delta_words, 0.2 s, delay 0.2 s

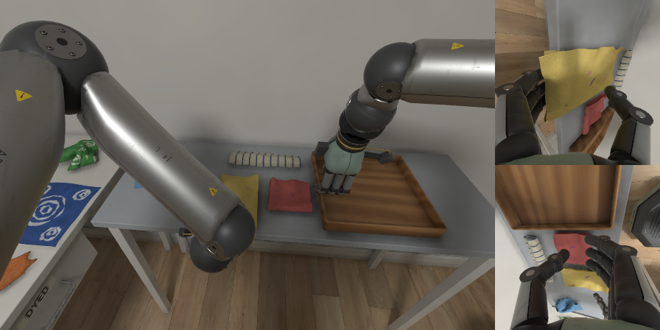R 198 418 427, -3 96 26, -10 26 -96, 24, tips 0 -22 145, 23 20 147, 0 20 147, -23 20 147. L -43 523 376, 6 70 71, 6 -72 70, 86, tips 0 53 145, 23 -51 147, 0 -51 147, -23 -51 147. Base. Camera 552, 0 65 76, 100 0 0

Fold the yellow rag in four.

R right 0t500500500i500500500m500501499r500500500 L left 1 up 10 near 4 tipaway 0 open 1t500500500i500500500m500500500r500500500 B500500500
